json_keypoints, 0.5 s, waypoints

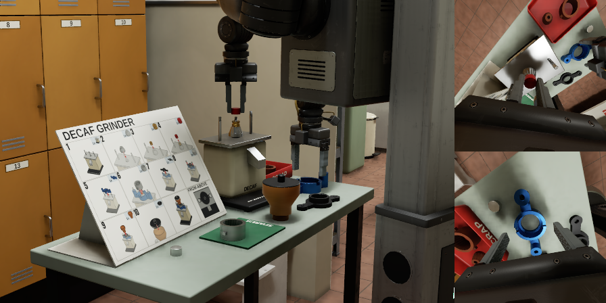R 453 -258 64, 0 0 -100, -100 -3 0, 92. L 533 -53 247, -1 0 -100, -64 -77 0, 24. Base. Camera -814 1095 510, 75 -62 -21, -64 -77 0
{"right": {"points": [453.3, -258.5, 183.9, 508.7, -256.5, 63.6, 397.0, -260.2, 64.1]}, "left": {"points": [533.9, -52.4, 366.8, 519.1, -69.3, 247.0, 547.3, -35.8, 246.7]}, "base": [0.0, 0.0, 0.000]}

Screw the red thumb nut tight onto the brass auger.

{"right": {"points": [453.1, -258.4, 184.1, 508.5, -256.4, 63.9, 396.8, -260.1, 64.3]}, "left": {"points": [525.1, -45.0, 365.1, 513.5, -58.2, 245.2, 535.3, -32.1, 245.0]}, "base": [0.1, 0.0, 0.000]}
